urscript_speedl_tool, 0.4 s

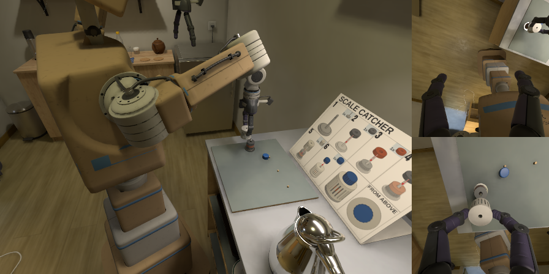R 165 508 736, 0 100 0, 5 0 -100, 37, tips 0 -27 146, 0 27 146. L -88 203 929, 0 100 0, 54 0 -84, 126, tips 0 75 146, 0 -74 147. Base. Camera 623, 0 60 80, 100 0 0

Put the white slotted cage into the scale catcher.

speedl(in_tool([0.056, 0.000, 0.015, 0.00, 0.00, 0.00]), a=5) # right
rq_move(210) # right
set_thumb([0.000, 0.000, 0.000]) # right
set_index([0.000, 0.000, 0.000]) # right
speedl(in_tool([0.000, 0.000, 0.000, 0.00, 0.00, 0.00]), a=5) # left
rq_move(0) # left
set_thumb([0.000, 0.000, 0.000]) # left
set_index([0.000, 0.000, 0.000]) # left
set_base([0.000, 0.000, 0.000])
